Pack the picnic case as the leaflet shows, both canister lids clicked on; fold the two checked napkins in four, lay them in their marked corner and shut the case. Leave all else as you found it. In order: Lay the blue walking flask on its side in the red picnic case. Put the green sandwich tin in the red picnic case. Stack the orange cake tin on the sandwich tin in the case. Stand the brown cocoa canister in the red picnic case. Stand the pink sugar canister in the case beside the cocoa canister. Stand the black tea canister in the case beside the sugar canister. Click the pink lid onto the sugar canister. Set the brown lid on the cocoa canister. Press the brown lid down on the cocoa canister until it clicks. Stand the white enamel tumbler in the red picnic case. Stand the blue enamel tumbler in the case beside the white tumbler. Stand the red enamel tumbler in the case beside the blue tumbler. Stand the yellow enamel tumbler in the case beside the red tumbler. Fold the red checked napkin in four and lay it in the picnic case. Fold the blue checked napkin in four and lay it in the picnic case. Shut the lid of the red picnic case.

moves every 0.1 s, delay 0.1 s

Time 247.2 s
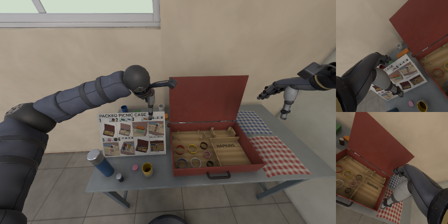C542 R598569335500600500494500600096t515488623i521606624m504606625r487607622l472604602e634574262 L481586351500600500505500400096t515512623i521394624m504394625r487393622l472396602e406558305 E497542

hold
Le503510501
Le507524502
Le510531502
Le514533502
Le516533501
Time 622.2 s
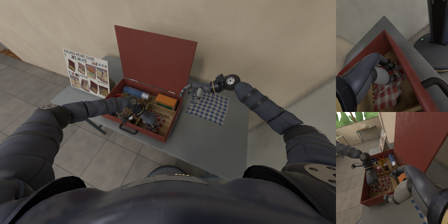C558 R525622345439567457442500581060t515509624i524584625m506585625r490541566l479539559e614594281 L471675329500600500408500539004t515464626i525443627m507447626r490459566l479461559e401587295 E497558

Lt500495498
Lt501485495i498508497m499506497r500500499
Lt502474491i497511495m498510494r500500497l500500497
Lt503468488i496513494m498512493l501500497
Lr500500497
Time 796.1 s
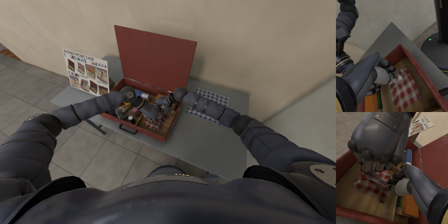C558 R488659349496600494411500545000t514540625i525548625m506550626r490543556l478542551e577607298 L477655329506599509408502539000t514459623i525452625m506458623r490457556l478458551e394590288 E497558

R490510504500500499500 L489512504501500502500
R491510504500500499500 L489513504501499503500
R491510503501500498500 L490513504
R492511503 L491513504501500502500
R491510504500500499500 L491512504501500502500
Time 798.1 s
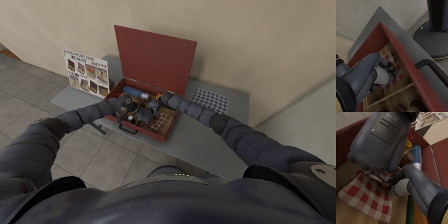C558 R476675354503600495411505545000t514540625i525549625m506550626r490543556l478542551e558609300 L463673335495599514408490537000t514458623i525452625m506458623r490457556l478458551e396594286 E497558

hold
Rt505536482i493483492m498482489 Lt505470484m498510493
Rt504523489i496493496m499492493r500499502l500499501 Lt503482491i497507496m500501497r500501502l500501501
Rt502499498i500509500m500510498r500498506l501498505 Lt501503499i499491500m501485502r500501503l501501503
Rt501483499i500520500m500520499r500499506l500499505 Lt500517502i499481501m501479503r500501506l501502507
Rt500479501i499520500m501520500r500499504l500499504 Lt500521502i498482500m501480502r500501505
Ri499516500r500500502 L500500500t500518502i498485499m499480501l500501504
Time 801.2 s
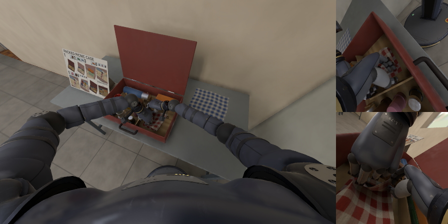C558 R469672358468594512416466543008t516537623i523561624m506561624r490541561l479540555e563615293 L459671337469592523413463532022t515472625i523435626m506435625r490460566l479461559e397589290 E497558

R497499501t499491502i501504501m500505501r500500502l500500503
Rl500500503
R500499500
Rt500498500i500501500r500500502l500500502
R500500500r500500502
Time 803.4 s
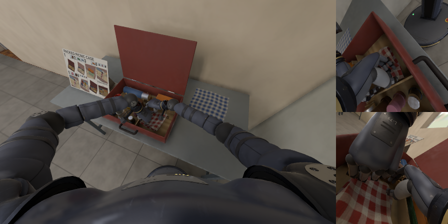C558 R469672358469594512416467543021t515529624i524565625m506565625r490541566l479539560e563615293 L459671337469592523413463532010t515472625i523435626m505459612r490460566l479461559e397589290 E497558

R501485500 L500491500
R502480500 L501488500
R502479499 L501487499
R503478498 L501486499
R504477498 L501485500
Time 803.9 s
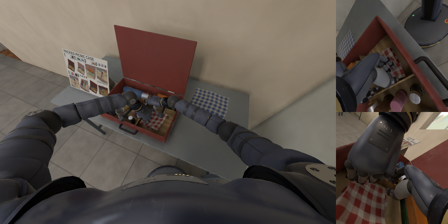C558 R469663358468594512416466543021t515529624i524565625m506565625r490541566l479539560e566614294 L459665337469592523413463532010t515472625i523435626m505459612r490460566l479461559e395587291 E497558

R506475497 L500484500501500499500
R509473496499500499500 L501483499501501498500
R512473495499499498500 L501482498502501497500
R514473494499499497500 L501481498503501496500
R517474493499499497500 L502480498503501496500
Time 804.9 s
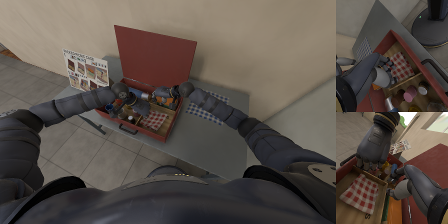C558 R486637352476597510413474542021t515529624i524565625m506565625r490541566l479539560e585607295 L461645336481593532410471532010t515472625i523435626m505459612r490460566l479461559e386580286 E497558

L499501500500500500500
L499501500
hold
hold
hold
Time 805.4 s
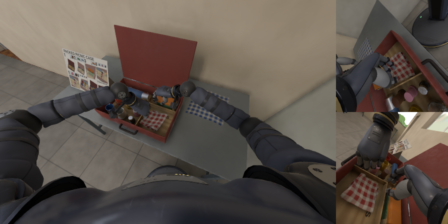C558 R486637352476597509413474542021t515529624i524565625m506565625r490541566l479539560e585607295 L461645335481593532410471532010t515472625i523435626m505459612r490460566l479461559e387580286 E497558

R507498498500500499500t500491500i500509500m500508500 L502496499501500499500t500505500i500494500m501474513
R515496497499499498500t500484500i500515500m500515500 L504492498501501498500t500514500i500486500m501462514
R522495496t500486500 L505489496502501497500t500516500i500483500
R524494496499500498500 L506487496503501496500m501481502
R527495495499500497500 L506486495503501496500
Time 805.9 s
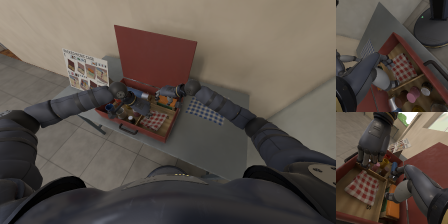C558 R495636351479597508412477542051t515514625i524579625m506580625r490541566l479539560e592604294 L464641334486592535409474532052t515487625i523418626m506421626r490460566l479461559e385579285 E497558

R529494495499499497500i500501500 L506486495503501496500i500499500e495493498
R532495496499499497500 L507485495503501496500
R534496497499499497500 L509484494503501495500m500499500
R536498497498499497500 L511484493503501495500
R538500497498499497500 L512484493504502495500
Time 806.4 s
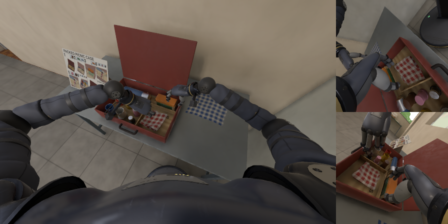C558 R513633348484599506410483541052t515513624i524580625m506580625r490541566l479539560e605598289 L468632331494591541408479532057t515489625i523417626m507417625r490460566l479461559e382577283 E497558

R540502498499499497500 L514484493504502495500
R541505499499499496500 L515485492504502494500
R541509500498500496500 L516487491504502494500
R541512501498500496500 L516488491504501494500
R540515502499499497500 L517488492504501494500
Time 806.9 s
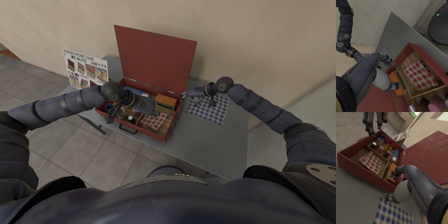C558 R535637348490599503409490541052t515513624i524580625m506580625r490541566l479539560e616592281 L477625327505588548407486534057t515489625i523417626m507417625r490460566l479461559e382577282 E497558

R538517503499499497500 L518489492504502494500
R534520503499499496500 L518490491504502495500
R531522503499499496500e505495495 L517491491504502495500
R527525503498499496500 L517493492504501495500
R525525503 L516494492503501495500
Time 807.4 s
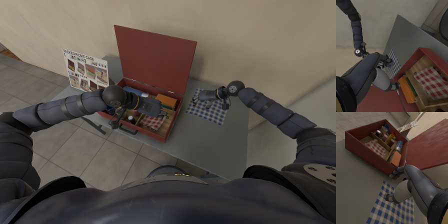C558 R552647350496600501408496539052t515513624i524580625m506580625r490541566l479539560e620590277 L486620324514583553407492536057t515489625i523417626m507417625r490460566l479461559e383579283 E497558

R521526502499499497500 L515495493503501495500
R519525503 L515495493503501495500
R515524502500500498500 L514495493503501496500
R514521502 L512495494503501496500
R512519502 L511496495502501497500
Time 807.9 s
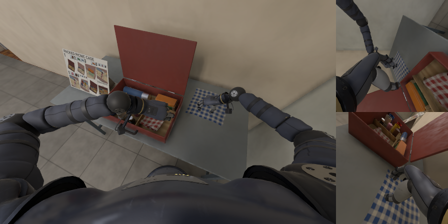C558 R563661351500600500408500538052t515513624i524580625m506580625r490541566l479539560e619593275 L495617320522578558407498537057t515489625i523417626m507417625r490460566l479461559e386583284 E497558

R510516501 L509498496502501497500
R506510501 L505499498
hold
hold
hold
hold
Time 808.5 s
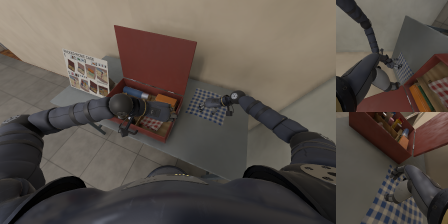C558 R566666352500600500408500538052t515513624i524580625m506580625r490541566l479539560e618595275 L497616319525577559408500538057t515489625i523417626m507417625r490460566l479461559e387585284 E497558

R501503501
R502508502499501500500
R502511503
R502513504500501499500
R502515504500502499500
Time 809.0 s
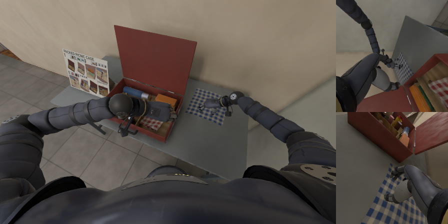C558 R567670353500600500408501540052t515513624i524580625m506580625r490541566l479539560e616597276 L497616319525577559408500538057t515489625i523417626m507417625r490460566l479461559e387585284 E497558

R501516503 L500500499
R501515502500501500500
R501514501500501500500
R500513500
R500510499
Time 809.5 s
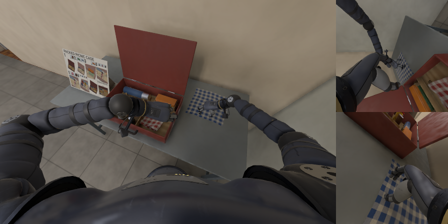C558 R567678354501600499409501541052t515513624i524580625m506580625r490541566l479539560e612600277 L497616319525577559408500538057t515489625i523417626m507417625r490460566l479461559e387585284 E497558

R500505499
hold
R500500500
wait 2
R500502500
R500505500
R500505500
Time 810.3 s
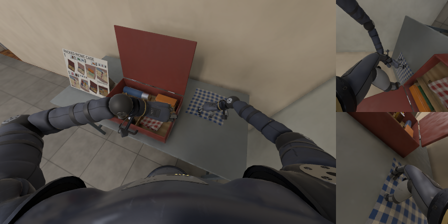C558 R567680354501600499409501541052t515513624i524580625m506580625r490541566l479539560e611602277 L497616319525577559408500538057t515489625i523417626m507417625r490460566l479461559e387585284 E497558

R501506499
hold
R501505499
Rt501501500
Rm500501501
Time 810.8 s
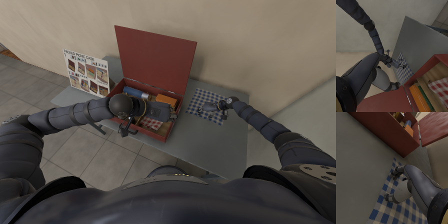C558 R567680354500600500409500542052t515513624i524580625m506580625r490541566l479539560e611602278 L498616319525577559408500538057t515489625i523417626m507417625r490460566l479461559e388585285 E497558

hold
Ri500501500
hold
Rt501501500
Rt500505500i500496501m500497501
Ri500495500m500496500
Rt500505500i500495500m500495500
R501505499t500504500i500494500m500495500
Rt500504500i500495500m500495500
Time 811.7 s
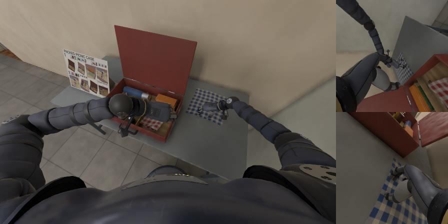C558 R567680354500600500409500542045t515516624i524576625m506576625r490541566l479539560e611602278 L498616319525577559408500538057t515489625i523417626m507417625r490460566l479461559e388585285 E497558

Rt500504500i500495500m500495500
Rt500505500i500494500m500495500
Rm500495500
Rt500505500i500494500m500495500
Rt500505500i500494500m500495500
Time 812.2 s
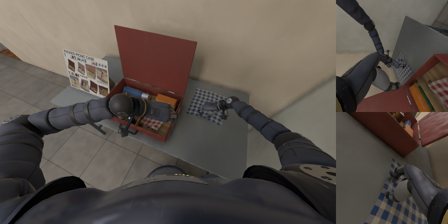C558 R567680355500600500409500542034t515520625i524570626m506568625r490541566l479539560e611602278 L498616319525577559408500538057t515489625i523417626m507417625r490460566l479461559e388585285 E497558

R501504499t500506500i499494500m500495500
Rt500506500i499494500m500495500
R501505499t500507500i500494500m500495500
R501505499500500499500t500508499i500493499m500495500
Rt500503499i500493499m500495500
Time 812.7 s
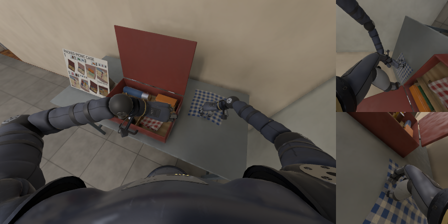C558 R567680355500600499409501542024t515524625i524564626m506561625r490541566l479539560e611602278 L497616319525577559408500538057t515489625i523417626m507417625r490460566l479461559e388585284 E497558

Ri500494500m500495500
R500504499i500496500m500495500
Ri500496500m500495500
Ri500495500m500495500
R501505498m500495500
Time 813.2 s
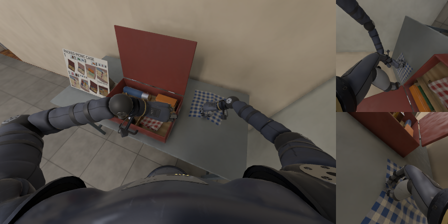C558 R567680355501600500409501542012t515526624i524554625m506553625r490541566l479539560e611602278 L498616319525577559408500538057t515489625i523417626m507417625r490460566l479461559e388585284 E497558

Ri500495500m500495500
Ri500496499m500495500
Rt501510499i499498499m500497499l500500499
Rt502523494i497492497m499492495r500500497l500500498
Rt504535487i496487494m498487491l501500497
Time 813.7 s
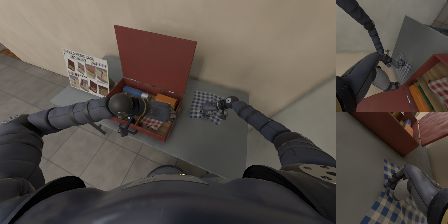C558 R568680355501600500409501542004t515528624i523548625m506547625r490541566l479539560e611602278 L498616319525577559408500538057t515489625i523417626m507417625r490460566l479461559e388585284 E497558

Rt504534484i495484492m497485490r500500497
Rt504533485i496483492r500500497l501500497
Rt504533485m498485491r500500497
Rt503533485r500500497l500500497
Rt503534485r500500497
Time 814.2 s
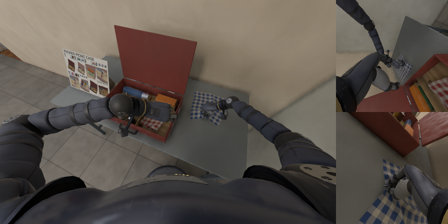C558 R567680355501600500409501542000t516534623i523546624m506546625r490540562l479539556e611602278 L498616319525577559408500538057t515489625i523417626m507417625r490460566l479461559e388585284 E497558

Rl500500498
Rt504534484r500501497l500501498
Rt504534484m498484489
Rl500501499
Rr499501499l500501499
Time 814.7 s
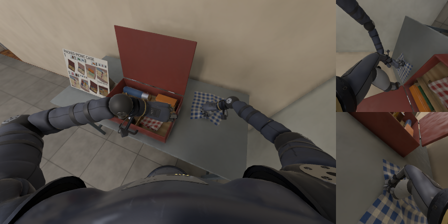C558 R567680355501600500409501542000t516534624i524546624m506546625r490542557l478541551e611602278 L497616319525577559408500538057t515489625i523417626m507417625r490460566l479461559e388585285 E497558

hold
Rr500501499l500501499
Rr500501499
Rl500501500
hold
Rr500501500
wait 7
R500499499
R500492499
R500486500
R500482500
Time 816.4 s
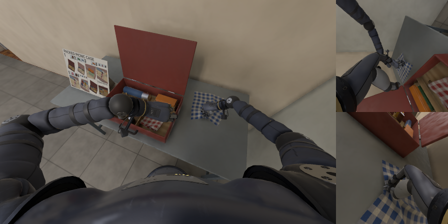C558 R567678354501600499409501542000t515539623i524545624m505539621r490543556l478542551e612600277 L497616319525577559408500538057t515489625i523417626m507417625r490460566l479461559e387585284 E497558

R500480500t504528486m499493496
R500479500
R499477500
R499476500m499494495
R498474500499500501500
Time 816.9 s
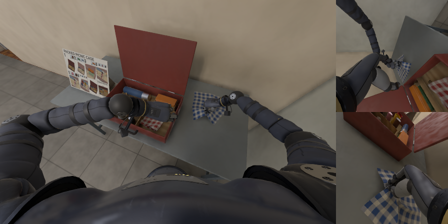C558 R567668354501600500409501542000t515541622i524546624m505538621r490543556l478542551e616597276 L497616319525577559408500538057t515489625i523417626m507417625r490460566l479461559e387585284 E497558

R497473500
R496472499499500501500
R497471499
R496470499
R495470498499500500500
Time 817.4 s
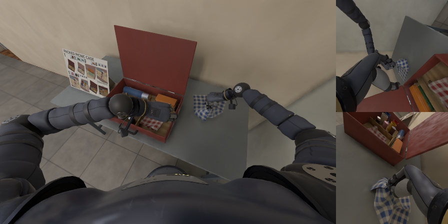C558 R566652354500600499409501542000t515541622i524546624m505538620r490543556l478542551e621590276 L497616319525577559408500538057t515489625i523417626m507417625r490460566l479461559e387585284 E497558

R494469497498500501500
R494469496
R494469496e507486501
R493469495
R492469495499500501500
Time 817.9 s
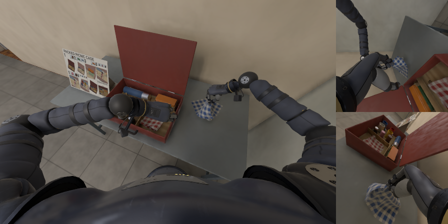C558 R562635352500600497409501542000t515541622i524546624m505538620r490543556l478542551e624583277 L497616319525577559408500538057t515489625i523417626m507417625r490460566l479461559e387585284 E497558

R492470495
R492470495499500501500
R492470495
R492471494
R493472494499500500500
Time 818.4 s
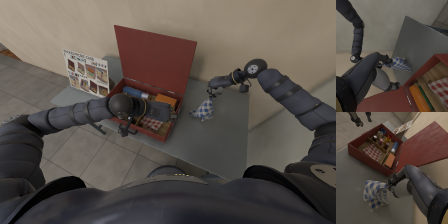C558 R558620349498600496409500542000t515541622i524546624m505538620r490543556l478542551e625580278 L497616319525577559408500538057t515489625i523417626m507417625r490460566l479461559e387585284 E497558

R493473495498500501500
R493474496
R493475496
R494476495
R495477496499500500500
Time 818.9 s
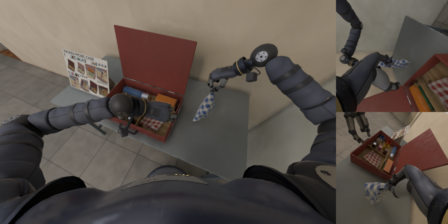C558 R555605346498600494409500542000t515541622i524546624m505538620r490543556l478542551e625576280 L497616319525577559408500538057t515489625i523417626m507417625r490460566l479461559e387585284 E497558

R495479496
R495481497499500501500
R496483497
R496485497
R497486497
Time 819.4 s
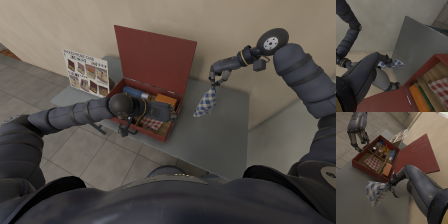C558 R552594344497600493409500541000t515541622i524546624m505538620r490543556l478542551e624573283 L497616319525577559408500538057t515489625i523417626m507417625r490460566l479461559e387585284 E497558

R498491498
R499497500
hold
hold
hold
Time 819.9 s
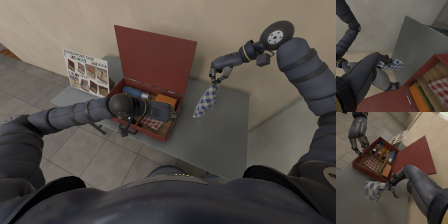C558 R551591344497600493409500541000t515541622i524546624m505538620r490543556l478542551e624572284 L497616319525577559408500538057t515489625i523417626m507417625r490460566l479461559e387585284 E497558

hold
hold
hold
hold
hold
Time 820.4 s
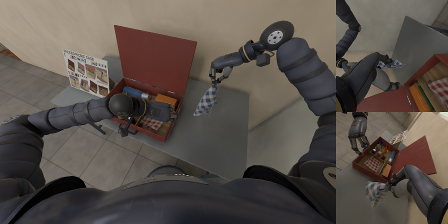C558 R551591344497600493409500541000t515541622i524546624m505538620r490543556l478542551e624572284 L497616319525577559408500538057t515489625i523417626m507417625r490460566l479461559e387585284 E497558

hold
hold
hold
hold
hold
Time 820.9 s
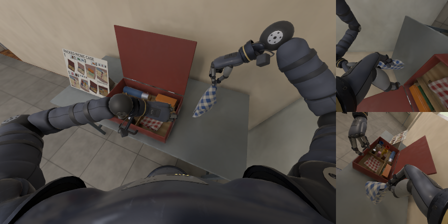C558 R551591344497600493409500541000t515541622i524546624m505538620r490543556l478542551e624572284 L497616319525577559408500538057t515489625i523417626m507417625r490460566l479461559e387585284 E497558

hold
hold
hold
hold
hold
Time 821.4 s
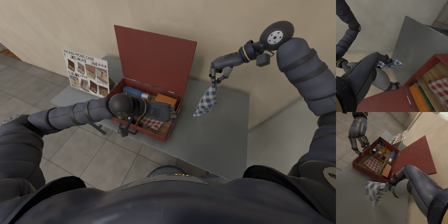C558 R551591344497600493409500541000t515541622i524546624m505538620r490543556l478542551e624572284 L497616319525577559408500538057t515489625i523417626m507417625r490460566l479461559e387585284 E497558

hold
hold
hold
hold
hold
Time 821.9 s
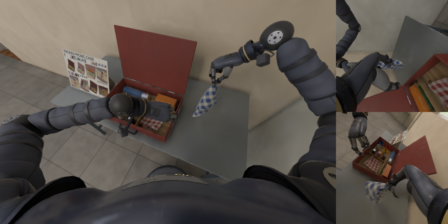C558 R551591344497600493409500541000t515541622i524546624m505538620r490543556l478542551e623572284 L497616319525577559408500538057t515489625i523417626m507417625r490460566l479461559e387585284 E497558

hold
hold
hold
hold
hold
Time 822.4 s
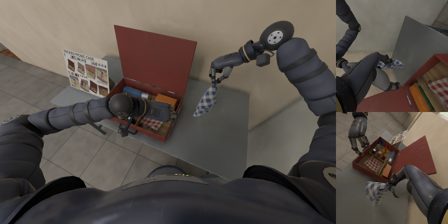C558 R551591344497600493409500541000t515541622i524546624m505538620r490543556l478542551e623572284 L497616319525577559408500538057t515489625i523417626m507417625r490460566l479461559e387585284 E497558

hold
hold
hold
hold
hold
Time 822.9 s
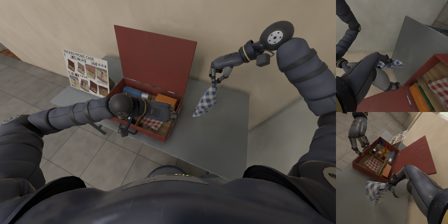C558 R551591344497600493409500541000t515541622i524546624m505538620r490543556l478542551e623572284 L497616319525577559408500538057t515489625i523417626m507417625r490460566l479461559e387585284 E497558

hold
hold
hold
hold
hold
